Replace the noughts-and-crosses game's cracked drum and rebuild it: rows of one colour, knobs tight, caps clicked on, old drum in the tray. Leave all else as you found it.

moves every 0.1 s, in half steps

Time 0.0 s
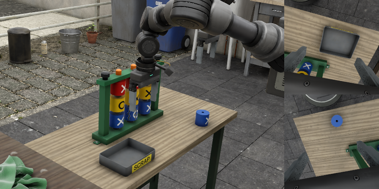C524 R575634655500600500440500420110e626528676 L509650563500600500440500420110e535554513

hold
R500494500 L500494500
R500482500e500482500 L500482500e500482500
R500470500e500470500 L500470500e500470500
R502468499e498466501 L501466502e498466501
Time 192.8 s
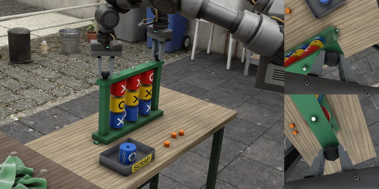C524 R524637659500600500447500585029e575548692 L473637594500600500400500493029e523553557

R502500499500628500500e495514506 L499500498500620500500e500502500
R502500499500628500500e498504501 L499500498500620500500e498506499
R502500499500626500500e500498500 L499500498500620500500e499502502
R502500499500628500500e499498498 L499500498500620500500e501500502
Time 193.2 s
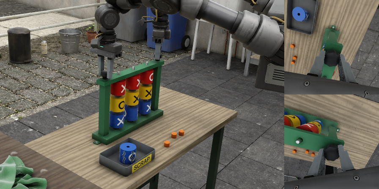C524 R524637659500600500526500596029e574550693 L474637594500600500425500566029e523553557

R502500499500626500500e500500500 L500500500500620500500e501500502
R502500499500626500500e499498498 L498500501500620500500e499504502
R502500499500628500500e500500500 L498500501500620500500e499502502
R502500499500628500500e499500498 L498500501500620500500e499502502
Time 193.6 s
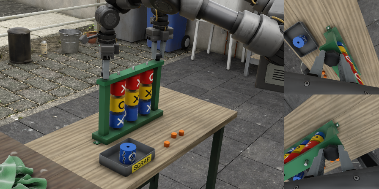C524 R524637659500600500589500546029e574550693 L474637594500600500493500600029e523553557

R502500499500628500500e499498498 L498500501500620500500e501500502
R502500499500628500500e500500500 L498500501500622500500e499502502
R502500499500626500500e499498498 L498500501500620500500e501502502
R502500499500626500500 L498500501500620500500e501502502
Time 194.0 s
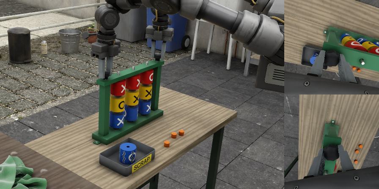C524 R524637659500600500594500466029e574550693 L474637594500600500566500575029e523553557

R502500499500626500500e499502498 L498500501500620500500e501500502
R502500499500626500500e499500498 L498500501500620500500e501502502
R502500499500628500500e499498498 L498500501500622500500e499502502
R502500499500628500500e499498498 L498500501500620500500e500500500
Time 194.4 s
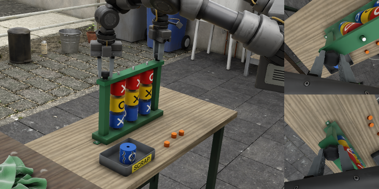C524 R524637659500600500539500408029e574551693 L473637594500600500600500505029e523553557

R502500499500626500500e498502501 L499500502500618500500e500500500
R502500499500602500500 L501500502500620500500
R502500499500558500500 L501500502500620500500
L501500502500596500500
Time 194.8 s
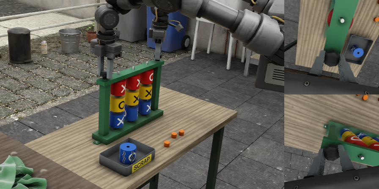C524 R524637659500600500484500401029e574552693 L473637594500600500575500434029e523551557

L501500502500554500500
hold
L501500502500504500500
hold
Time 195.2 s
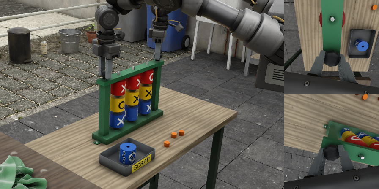C524 R524637659500600500484500401029e574552693 L473637594500600500564500423029e524550558

hold
R502500499500500500512 L500500500500498500512
hold
hold
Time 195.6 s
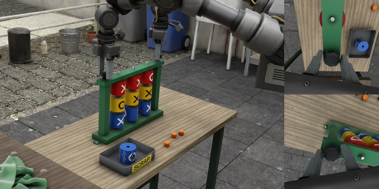C524 R524637659500600500483500401041e574552693 L473637594500600500564500423041e524550558

hold
R500500500500492500500 L500500500500492500500
R500500500500456500500 L500500500500456500500
R500500500500416500500e505480488 L500500500500416500500
